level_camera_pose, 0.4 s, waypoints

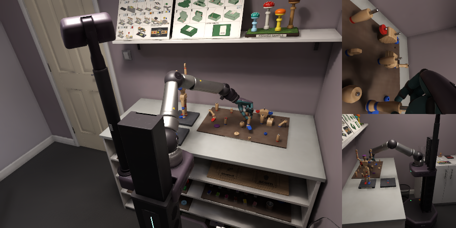R 406 751 1182, 21 82 -53, 94 -2 34, 6, tips 12 32 124, 15 61 126, 7 45 62, -10 43 56, -22 41 51. Base. Camera 859, -5 50 87, 99 10 0
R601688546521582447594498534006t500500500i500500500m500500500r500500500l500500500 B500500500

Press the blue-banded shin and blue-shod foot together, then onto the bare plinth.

R570685543519583447595499532000t503518494i503483494r500501500
